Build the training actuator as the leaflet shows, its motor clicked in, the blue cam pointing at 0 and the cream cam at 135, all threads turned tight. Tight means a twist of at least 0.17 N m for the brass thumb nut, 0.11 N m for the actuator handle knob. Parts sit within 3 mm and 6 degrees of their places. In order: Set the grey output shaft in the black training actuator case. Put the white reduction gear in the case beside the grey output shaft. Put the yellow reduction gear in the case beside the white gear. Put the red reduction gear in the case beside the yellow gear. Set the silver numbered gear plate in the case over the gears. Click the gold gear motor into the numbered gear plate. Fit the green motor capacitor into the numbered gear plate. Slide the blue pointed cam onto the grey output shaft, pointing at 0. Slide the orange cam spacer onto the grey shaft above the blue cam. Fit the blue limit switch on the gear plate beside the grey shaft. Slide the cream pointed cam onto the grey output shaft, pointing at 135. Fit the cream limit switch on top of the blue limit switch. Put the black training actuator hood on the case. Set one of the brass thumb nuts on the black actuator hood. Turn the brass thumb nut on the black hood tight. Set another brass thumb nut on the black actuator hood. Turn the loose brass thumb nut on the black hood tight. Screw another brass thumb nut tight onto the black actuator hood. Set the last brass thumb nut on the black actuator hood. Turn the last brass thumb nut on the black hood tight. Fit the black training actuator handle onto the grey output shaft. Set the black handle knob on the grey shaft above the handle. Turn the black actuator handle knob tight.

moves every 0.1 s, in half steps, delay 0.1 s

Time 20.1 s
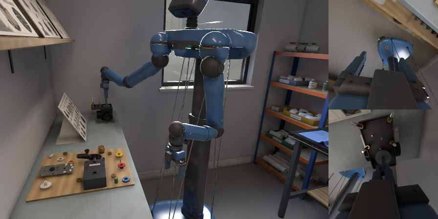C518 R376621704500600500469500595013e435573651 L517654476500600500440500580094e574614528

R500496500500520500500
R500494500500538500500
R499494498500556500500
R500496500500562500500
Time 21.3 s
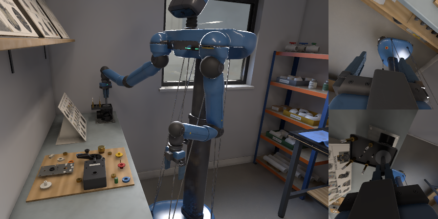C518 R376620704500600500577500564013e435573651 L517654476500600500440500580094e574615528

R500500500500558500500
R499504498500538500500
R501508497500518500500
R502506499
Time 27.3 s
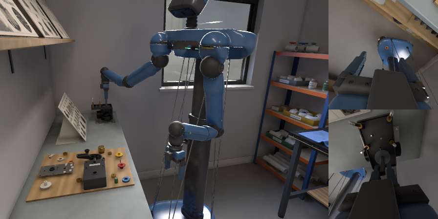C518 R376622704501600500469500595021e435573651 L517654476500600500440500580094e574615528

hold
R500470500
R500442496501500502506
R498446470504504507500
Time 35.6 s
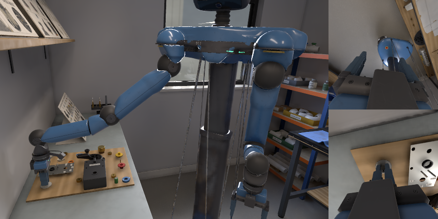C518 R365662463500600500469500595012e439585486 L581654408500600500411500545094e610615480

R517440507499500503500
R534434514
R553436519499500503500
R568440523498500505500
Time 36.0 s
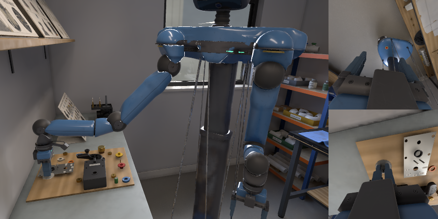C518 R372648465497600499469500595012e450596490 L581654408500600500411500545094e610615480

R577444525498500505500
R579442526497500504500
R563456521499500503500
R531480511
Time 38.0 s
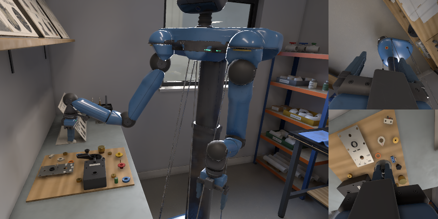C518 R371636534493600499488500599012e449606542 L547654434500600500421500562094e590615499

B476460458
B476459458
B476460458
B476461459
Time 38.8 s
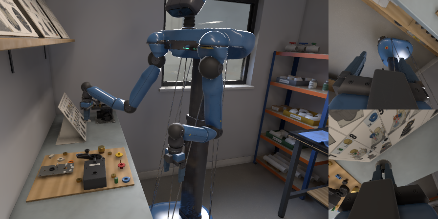C518 R366637616493600501513500599012e445606604 L513653476500600499439500579094e570615528

B485474472
B487477476
B489481481
B492486486
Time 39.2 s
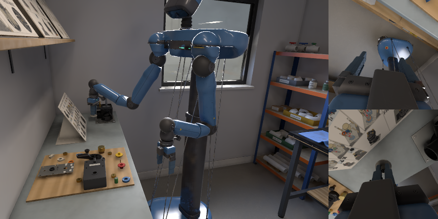C518 R369637640493600501520500598012e446606623 L505654490500600499445500584094e566615537

B495491490
B498496495
hold
hold
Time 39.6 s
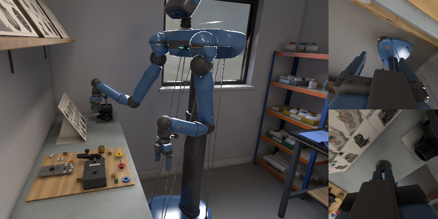C518 R370637646493600501522500598012e447606627 L503653493500600499447500585094e565615539

hold
R501500502
hold
hold
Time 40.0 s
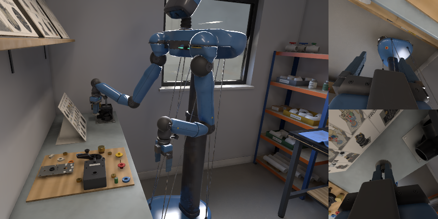C518 R370636646493600502522500598012e447606627 L503654493500600500447500585094e565615539

hold
hold
hold
R496458514504500516500
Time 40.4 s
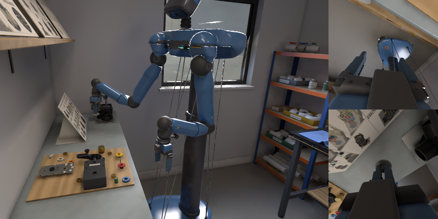C518 R370636646493600501522500598012e447606627 L503654493500600500447500585094e565615539

R490422532508498528500
R491424557509490522500
R491442577509484513500
R489456591510482506500
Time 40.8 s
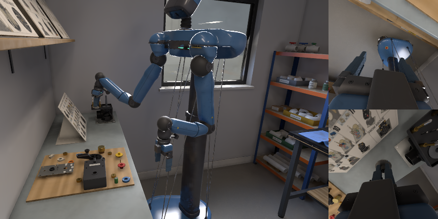C518 R368621657477597506515497599012e447605632 L503654493500600500447500585094e565615539

R489468596510482502500
R491470595511482499500
R493468594509482495500
R494472596507482492500
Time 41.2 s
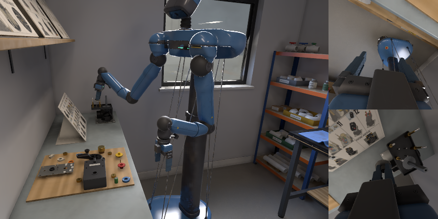C518 R366614678477597510501490600012e441599642 L503654493500600500447500585094e565615539

R494480596508480489500
R495500589503482485500
R497522576497488481500
R500546547492494481500
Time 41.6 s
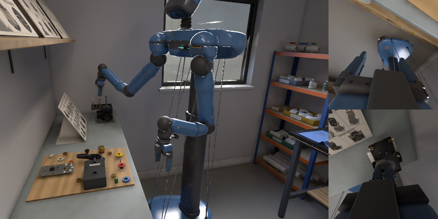C518 R365614698487599508487490599012e434589653 L503654493500600500447500585094e565615539

R502562517492500484500
R504558500492500489500
R504542498494500492500
R504528498496500493500
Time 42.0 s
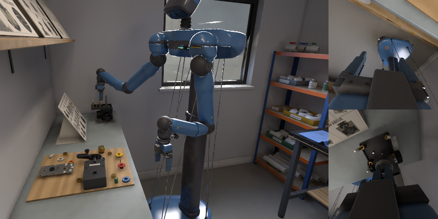C518 R365626700496600502486498599012e432586656 L503654493500600500447500585094e565615539

R504516498497500495500
R501510497498500496500
R500506500
R500502500499500498500
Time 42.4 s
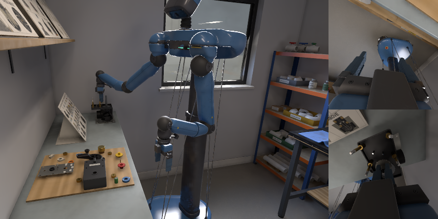C518 R366629700500600500485500599012e431585656 L503654493500600500447500585094e565615539

hold
hold
hold
R500502500
R498506501
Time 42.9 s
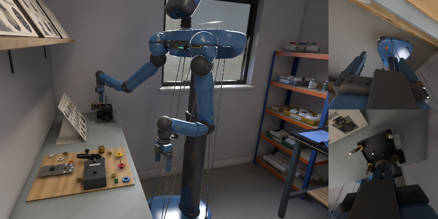C518 R366629700500600500485500599012e431584656 L503654493500600500447500585094e565615539

R498512501
R500514500
hold
hold
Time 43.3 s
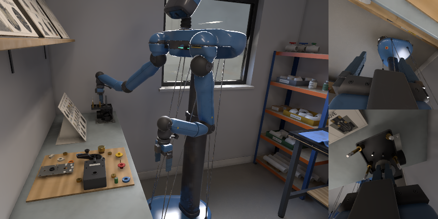C518 R366632700500600500485500599012e431585656 L503654493500600500447500585094e565615539

R500500500
hold
R500502500
R502514499
R502524499
R500524500
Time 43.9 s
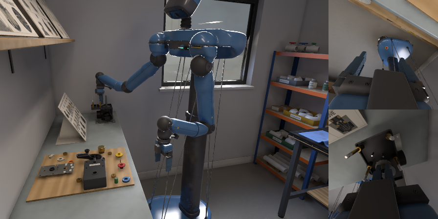C518 R366634700500600500485500599012e432585656 L503654493500600500447500585094e565615539

R500518500
R502508499
hold
hold
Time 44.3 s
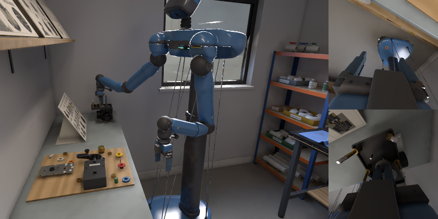C518 R366637700500600500485500599012e432585656 L503654493500600500447500585094e565615539

R502500499500500500510
R500500500500500500509
hold
hold
R500500500
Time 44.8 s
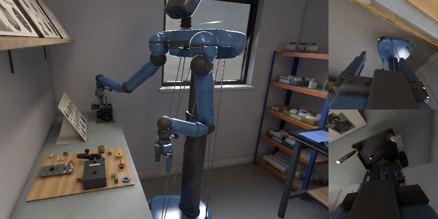C518 R366637700500600500485500599022e432585656 L503654493500600500447500585094e565615539

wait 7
R501500502
hold
hold
hold
R500482500
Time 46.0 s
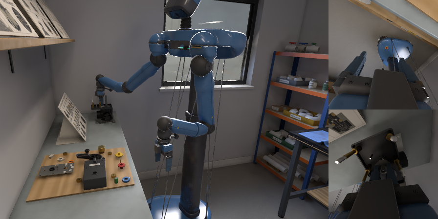C518 R366637700500600500485500599021e432585656 L503654493500600500447500585094e565615539

R498460501501500502500
R495430503510500515500
R496408500517500527500
R504400486518500529500
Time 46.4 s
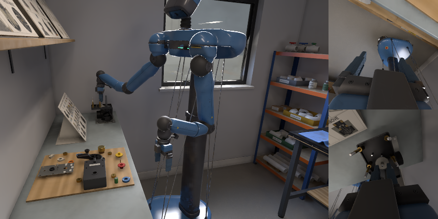C518 R365623701489599507486492599021e435589654 L503654493500600500447500585094e565615539

R511404469515500524506
R521432441511500521500
R531464418508500520500
R537496406505500518500
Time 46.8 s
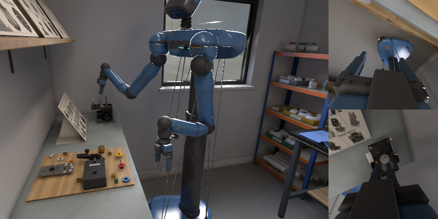C518 R369608689472594516489480597027e442598646 L503654493500600500447500585094e565615539

R538516401502500512500
R540526400497498508500
R543530401494498505500
R543532401493498504500
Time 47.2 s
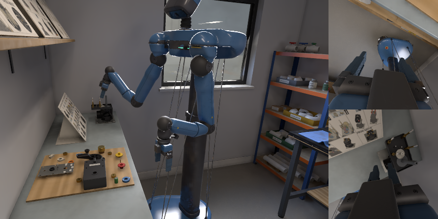C518 R378612667464592516490479597027e455609633 L503654493500600500447500585094e565615539

R541530402492498502500
R541530402491498500500
R543532401490498498500
R543530401489498497500
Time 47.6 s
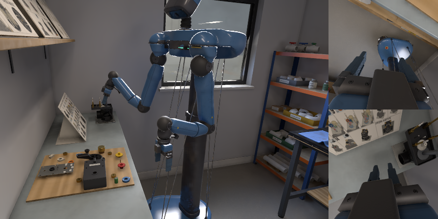C518 R387619646463592510489485598027e469615623 L503654493500600500447500585094e565615539

R544530400490498494500
R545530402490498494500
R544530402488498495500
R543530401489498492500
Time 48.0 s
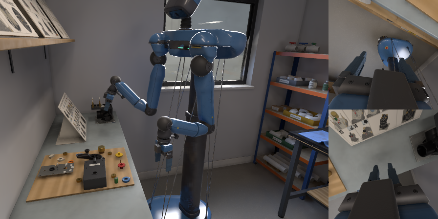C518 R396625624466594503487493599027e481617618 L503654493500600500447500585094e565615539

R544532400488498490500
R545530402489498488500
R544530402491498487500
R544532402492498489500
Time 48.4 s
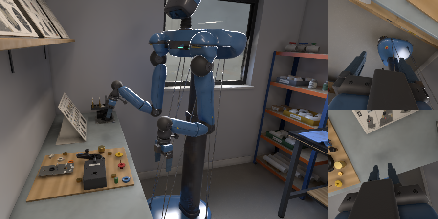C518 R406632602474597496486500599027e488617617 L503654493500600500447500585094e565615539

R545530402492498489500
R545530402493498488500
R545530402497498486500
R545530402497500486500
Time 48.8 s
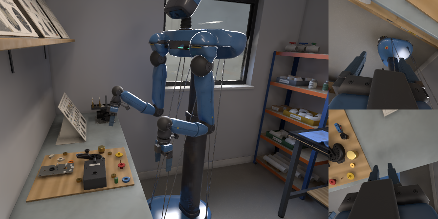C518 R416638581483598492485505599027e490617617 L503654493500600500447500585094e565615539

R544530402498500488500
R545530404501500488500
R545528404502500487500
R543528405505498488500
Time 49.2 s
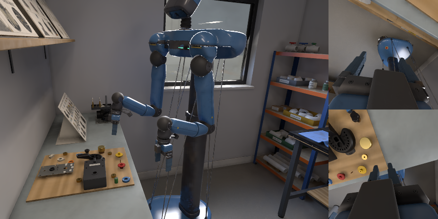C518 R426645560492599493486505599027e485617613 L503654493500600500447500585094e565615539

R542528408505498488500
R540530413506500490500
R536532422507500492500
R525532444504500495500
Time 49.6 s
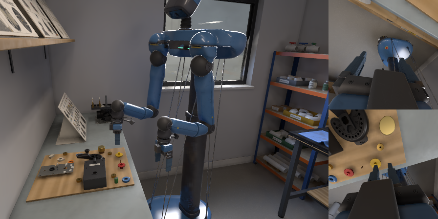C518 R435651541499600499486501599027e480616604 L503654493500600500447500585094e565615539

R515528467501500497500
R507524487
R501518497
R500510500
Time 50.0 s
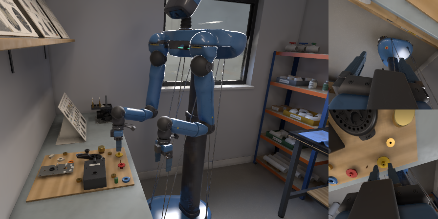C518 R437657536500600500486500599027e480615602 L503654493500600500447500585094e565615539

hold
hold
hold
R500512500
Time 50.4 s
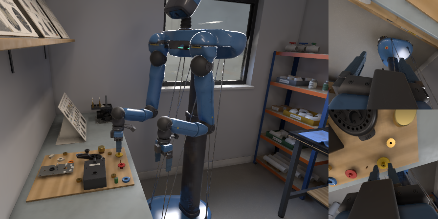C518 R437657536500600500486500599027e480616602 L503654493500600500447500585094e565615539

R498526501
R499530503
R499526503
R500514500
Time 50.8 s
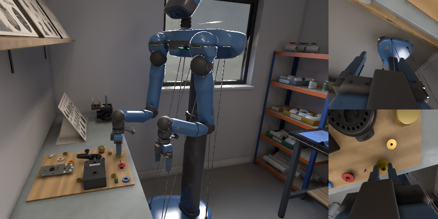C518 R436663537500600500486500599027e480616603 L503654493500600500447500585094e565615539

hold
hold
R500498500500500500473
hold
hold
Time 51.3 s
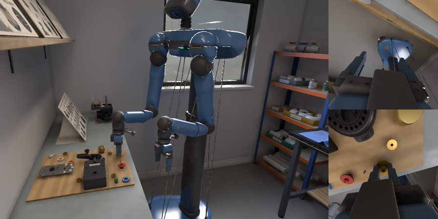C518 R436664537500600500486500599027e480616603 L503654493500600500447500585094e565615539

hold
hold
hold
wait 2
R500478500
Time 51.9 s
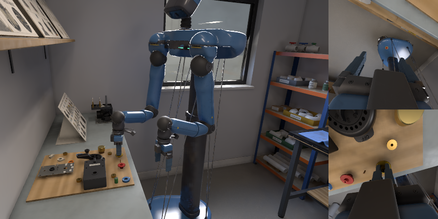C518 R436664537500600500486500599013e480616603 L503654493500600500447500585094e565615539

R498456505
R487444527500502500500
R473442555498502501500
R461452577496502505500
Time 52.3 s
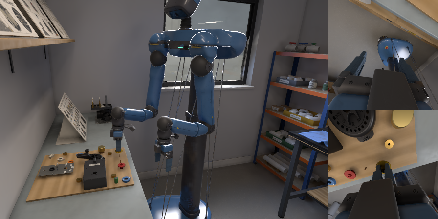C518 R434654541500600499486501599013e480616605 L503654493500600500447500585094e565615539

R455466587493502508500
R454474592494504510500
R452474593497504511500
R452474593498502510500
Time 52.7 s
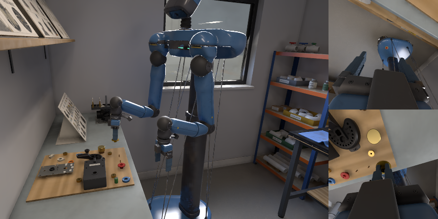C518 R425646560494600494488506599013e485617613 L503654493500600500447500585094e565615539

R452474593499502512500
R452474593499504512500
R452474593502504512500
R450474594504504512500
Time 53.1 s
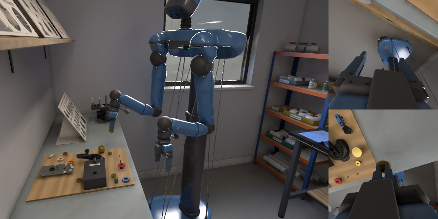C518 R414640580486599492490507599013e488617616 L503654493500600500447500585094e565615539

R450474594504504512500
R450474594504504512500
R451474596507504512500
R449472597508504511500
